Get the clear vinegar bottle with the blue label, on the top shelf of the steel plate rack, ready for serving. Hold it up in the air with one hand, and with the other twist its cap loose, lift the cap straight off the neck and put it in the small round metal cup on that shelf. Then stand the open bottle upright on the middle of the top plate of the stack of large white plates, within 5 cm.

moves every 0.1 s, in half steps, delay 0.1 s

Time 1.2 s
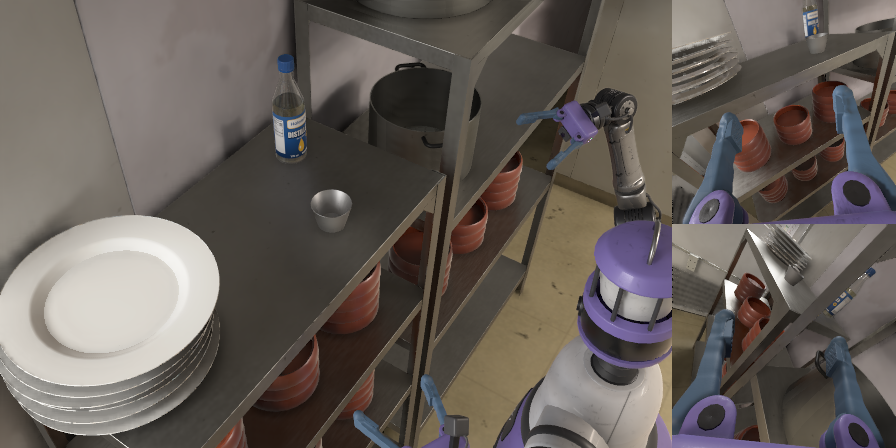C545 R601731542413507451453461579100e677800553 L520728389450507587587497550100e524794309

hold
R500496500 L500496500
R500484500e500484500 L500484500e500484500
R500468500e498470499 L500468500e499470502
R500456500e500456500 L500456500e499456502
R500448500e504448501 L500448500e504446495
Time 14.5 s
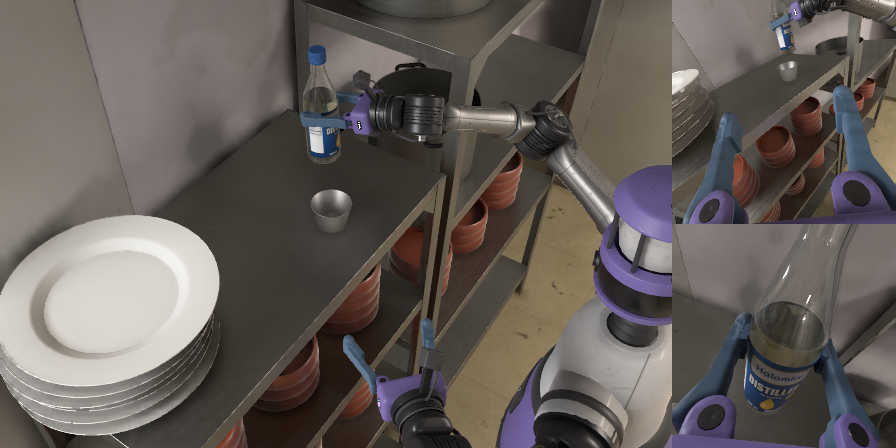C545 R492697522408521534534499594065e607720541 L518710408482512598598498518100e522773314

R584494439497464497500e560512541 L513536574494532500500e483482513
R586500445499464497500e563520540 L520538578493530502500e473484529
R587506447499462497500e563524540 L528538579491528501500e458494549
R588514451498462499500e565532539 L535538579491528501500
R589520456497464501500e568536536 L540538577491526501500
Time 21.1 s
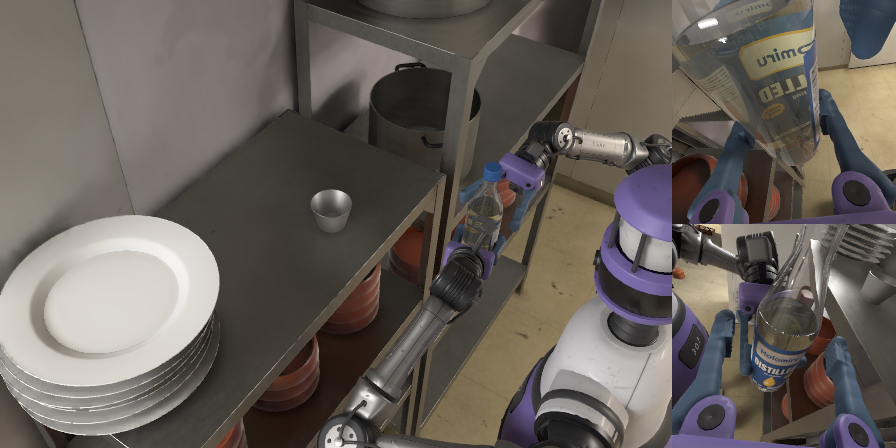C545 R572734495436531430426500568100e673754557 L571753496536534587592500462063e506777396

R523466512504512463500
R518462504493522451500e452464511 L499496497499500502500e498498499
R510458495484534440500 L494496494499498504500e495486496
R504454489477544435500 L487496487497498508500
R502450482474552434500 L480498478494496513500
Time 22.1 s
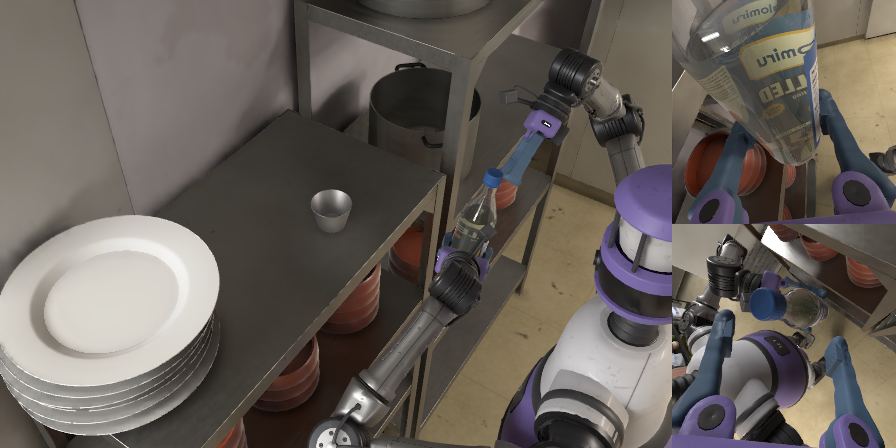C545 R575710491452576456529561573100e643721554 L561753487522547585593516467063e501765388

R491466478479584451500e480416458 L463500465490492524500
R491472484480584458500 L465498467491494520500
R489480488480582466500 L469496473492494516500
R491488490482576473500 L477498480494494513500
R495492496482566479500 L486498485497496509500
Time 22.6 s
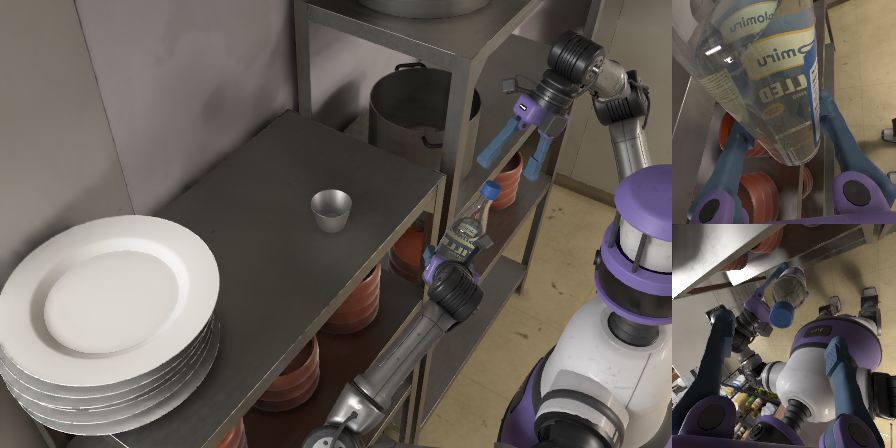C545 R572703486459588475588545512100e639703544 L551754478506557582591531471063e499758381

R497496497484548486500 L492498491498498506500
R499498497491522495500 L497496497
R500500500498506499500
hold
hold
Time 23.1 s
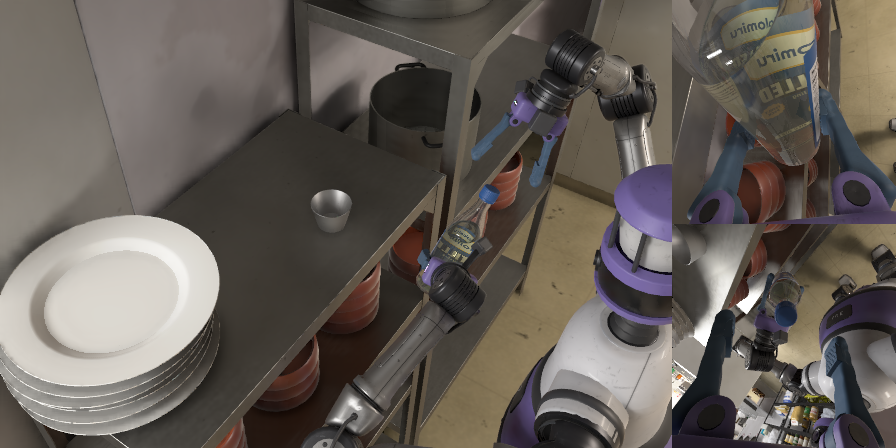C545 R571702485460589479591537482100e640700542 L550754477503559581590534472063e499757380

hold
L501496498
L501494498
hold
L501494498
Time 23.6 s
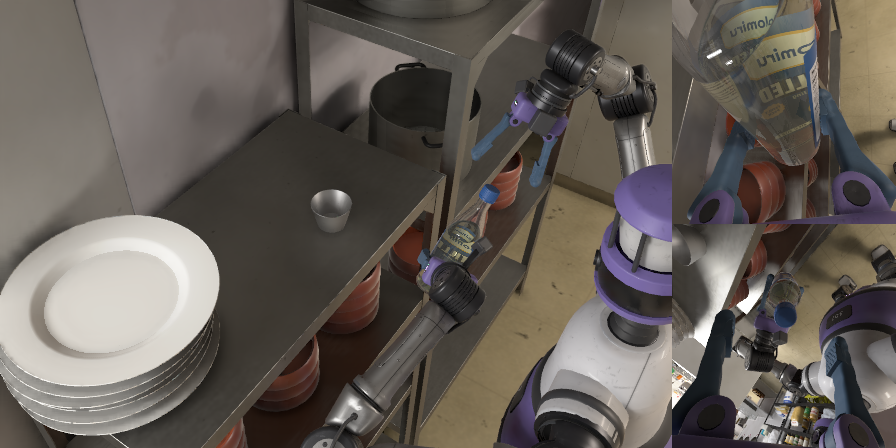C545 R571702485460589479591537483100e640700542 L550754477503559581590534472063e499757380

hold
hold
R497512497500500500460
R492526493
R485538489
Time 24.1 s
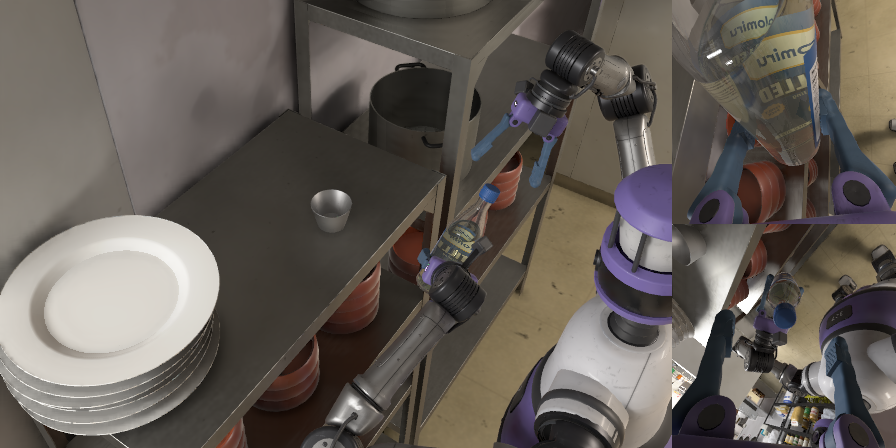C545 R571704485460589479591537483099e640701543 L550753477503559581590534472063e499757380

R482544490
R484538490
R490526492
R495512496
hold
